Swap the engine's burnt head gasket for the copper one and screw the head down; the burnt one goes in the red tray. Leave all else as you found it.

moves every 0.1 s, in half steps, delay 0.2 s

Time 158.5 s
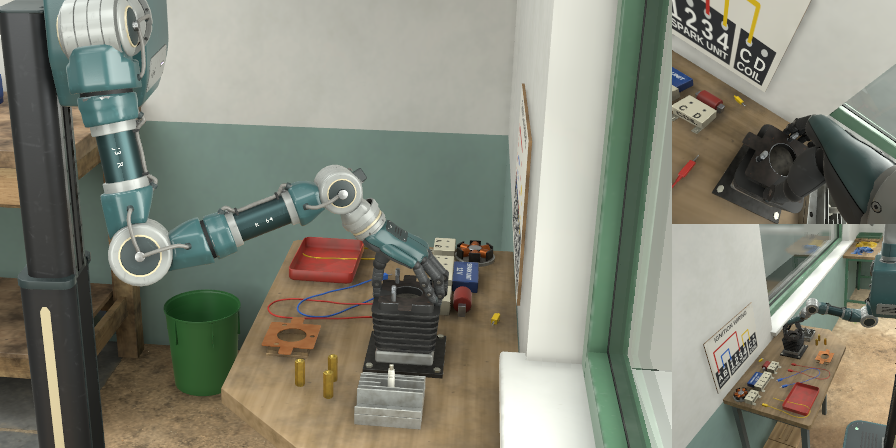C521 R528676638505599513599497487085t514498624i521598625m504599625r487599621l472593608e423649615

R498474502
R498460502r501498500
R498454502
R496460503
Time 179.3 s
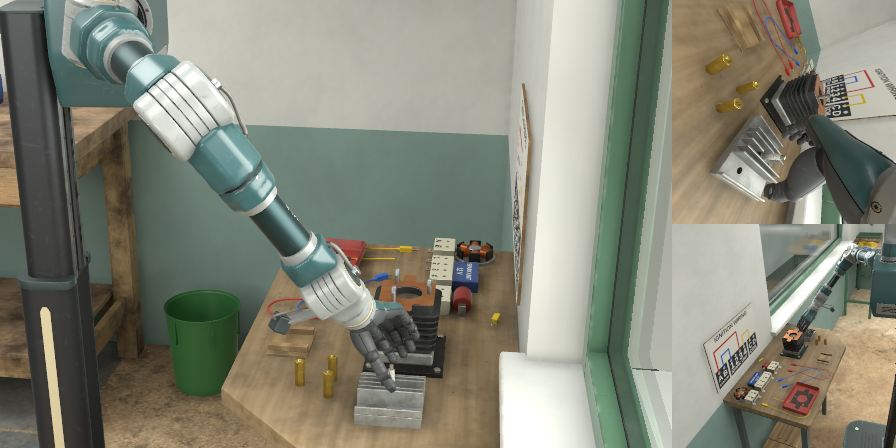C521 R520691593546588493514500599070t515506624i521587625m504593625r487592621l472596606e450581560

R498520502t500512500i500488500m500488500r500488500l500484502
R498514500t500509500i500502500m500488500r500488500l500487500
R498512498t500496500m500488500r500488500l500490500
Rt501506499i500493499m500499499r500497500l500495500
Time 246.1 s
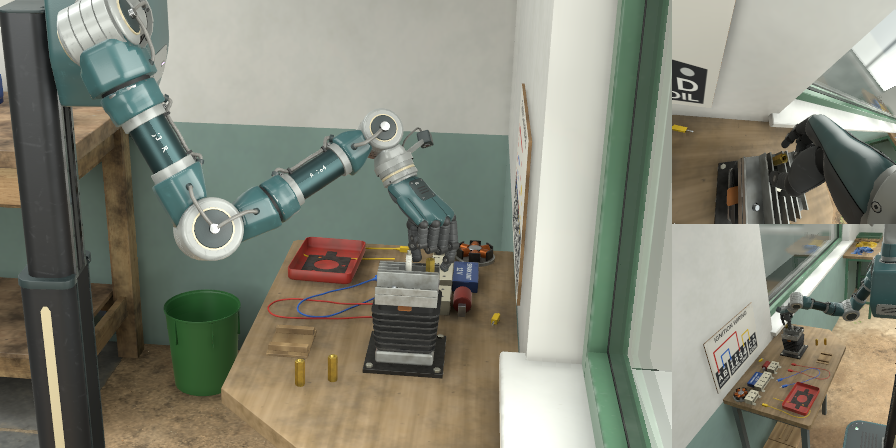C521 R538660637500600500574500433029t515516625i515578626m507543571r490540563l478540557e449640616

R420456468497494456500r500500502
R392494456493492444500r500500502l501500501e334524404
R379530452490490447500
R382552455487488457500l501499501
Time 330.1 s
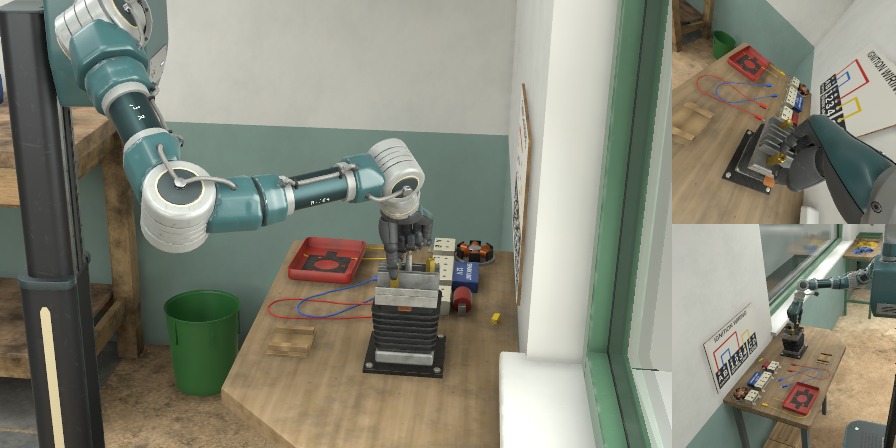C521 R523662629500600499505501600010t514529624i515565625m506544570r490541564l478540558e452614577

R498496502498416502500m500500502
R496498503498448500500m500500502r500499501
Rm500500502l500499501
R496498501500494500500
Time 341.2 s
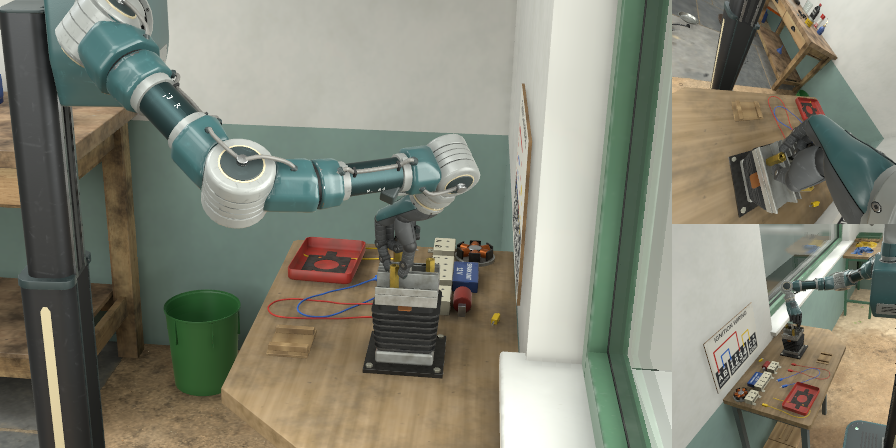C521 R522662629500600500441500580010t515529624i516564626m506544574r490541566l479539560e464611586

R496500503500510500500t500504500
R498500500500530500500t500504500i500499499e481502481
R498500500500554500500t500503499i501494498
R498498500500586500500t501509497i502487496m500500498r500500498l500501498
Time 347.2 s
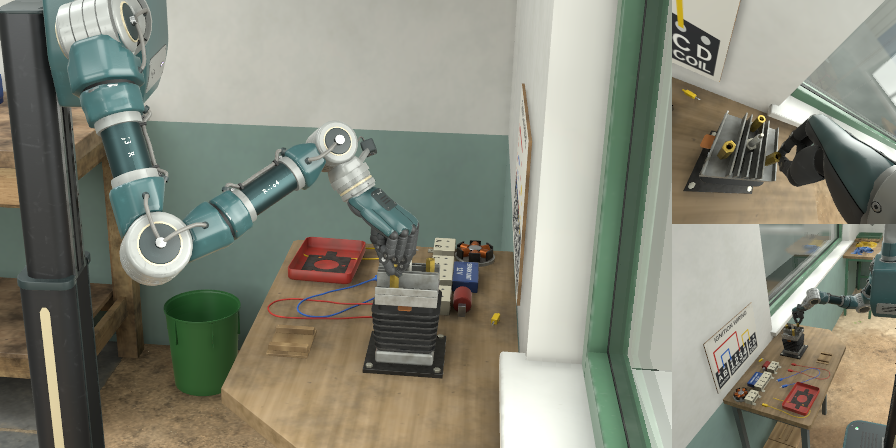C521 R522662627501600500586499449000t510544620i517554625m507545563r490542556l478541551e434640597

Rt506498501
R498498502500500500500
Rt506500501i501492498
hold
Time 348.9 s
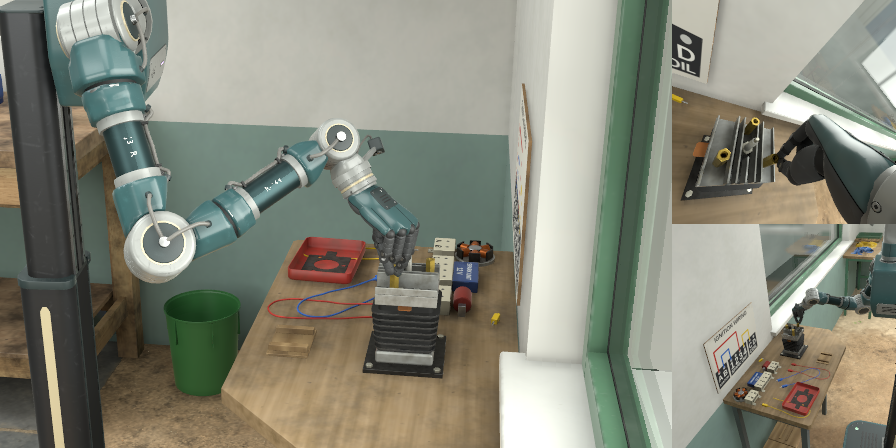C521 R522661626501600500584499446000t512541623i517551625m507545563r490543556l478542551e433639597

R495504523t503465502i498535502m500499509r500498505l501497505
R497502519500496502500t503463502i498537501m500499509r500498508l501498507
R497492507
R498476500t501490499i500509498m500500503r500499505
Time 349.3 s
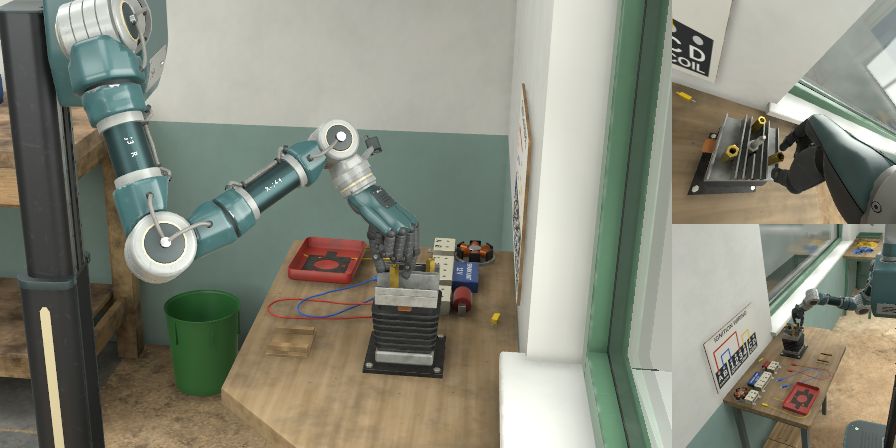C521 R522662629500600500586500449037t514512625i515583627m507544571r490541561l479539556e434640598

R494454499498498490500t501498499r500500502l500500502
R486434498496494474500r500500501
R469416493490488463500i500499500
R451402485488480459500i500499500e445478434
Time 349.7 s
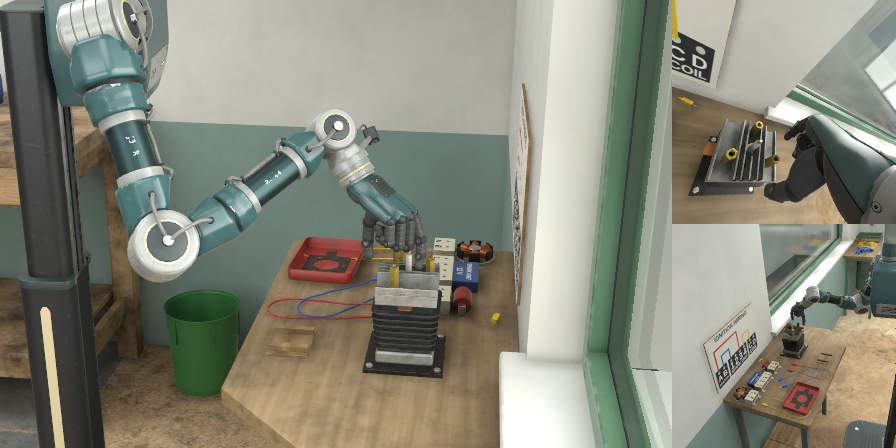C521 R521653628508600499587493451050t515503624i515592625m507544574r490540566l479539560e433639596

R438404479488478459500e427466418
R431418474489480457500e404456414
R440450481493484465500
R458484490497490478500
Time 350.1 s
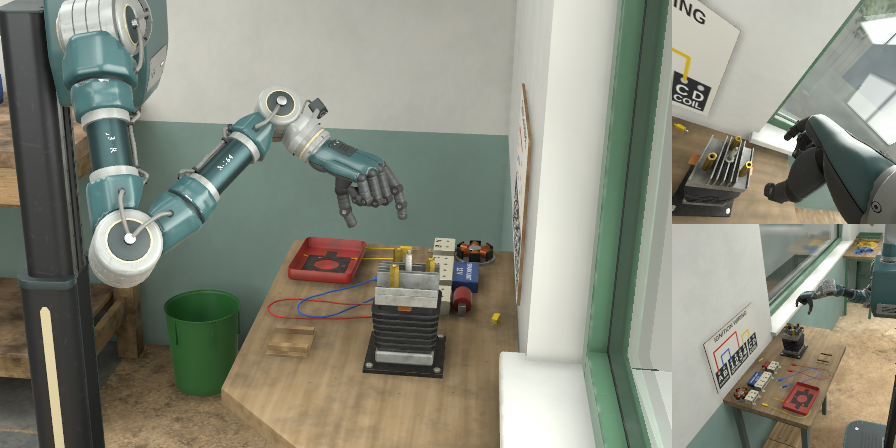C521 R509633623540591494585460466050t515503624i515591625m507544574r490540566l478539560e418633581

R479504497498496490500
hold
hold
hold
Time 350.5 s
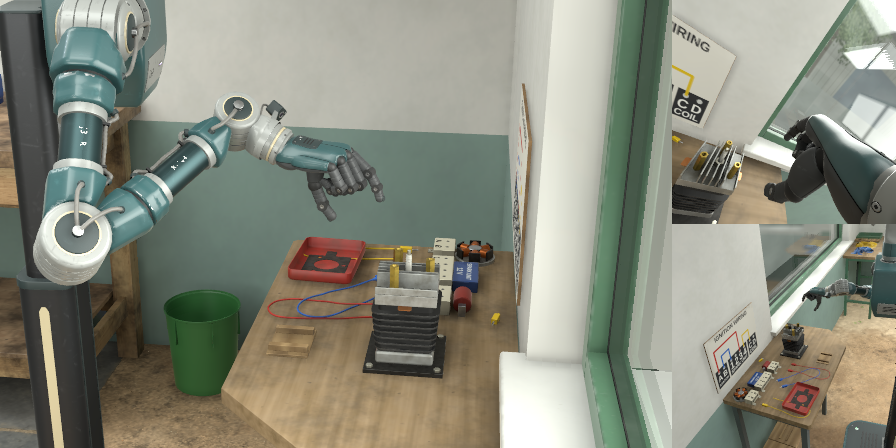C521 R506632622547588495583454470050t515503624i515590625m507544574r490540566l478539560e408629575

hold
hold
hold
hold
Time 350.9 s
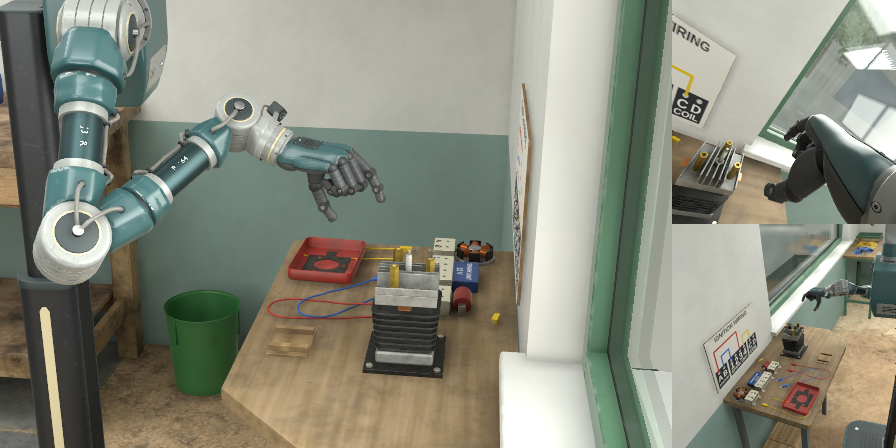C521 R506633622547588495583454470050t515503624i515591625m507544574r490540566l478539560e408629575

hold
hold
hold
hold
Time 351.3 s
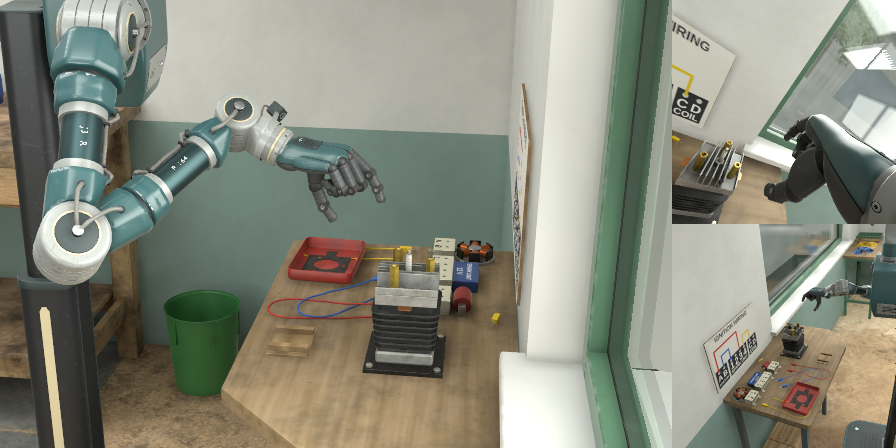C521 R506633622546588495584454470050t515503624i515591625m507544574r490540566l478539560e408629575

hold
hold
hold
hold
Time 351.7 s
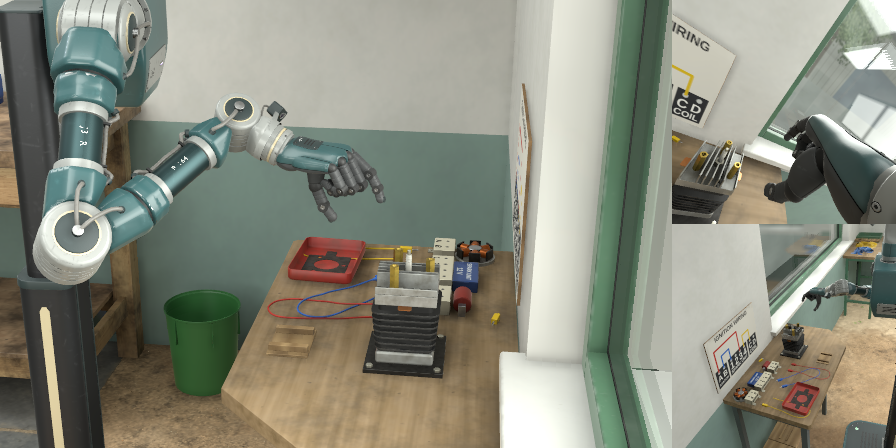C521 R506633622546588495584454470050t515503624i515591625m507544574r490540566l478539560e408629575

done
